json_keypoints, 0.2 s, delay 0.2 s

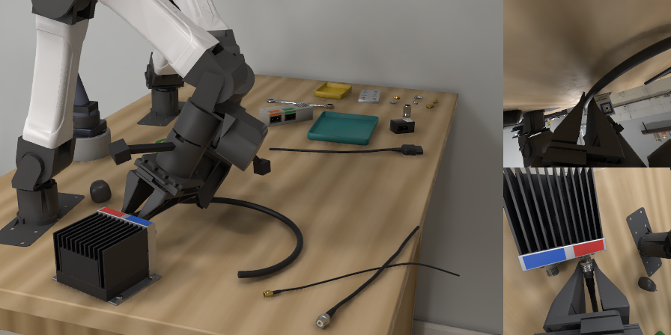R 247 -378 52, -45 -13 -88, -86 30 40, 19. L 316 -233 30, -20 -70 -69, 72 -58 38, 9. Camera 636 -1279 510, -21 91 -36, 97 23 1
{"right": {"points": [301.8, -362.2, 157.7, 264.4, -384.0, 44.1, 230.6, -372.1, 59.7]}, "left": {"points": [339.9, -149.0, 112.7, 326.2, -241.1, 35.7, 305.4, -224.3, 24.7]}}

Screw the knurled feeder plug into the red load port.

{"right": {"points": [249.0, -343.5, 166.8, 263.9, -383.9, 53.4, 231.1, -372.2, 50.3]}, "left": {"points": [340.0, -148.9, 112.8, 325.1, -239.9, 34.9, 306.9, -225.2, 25.4]}}
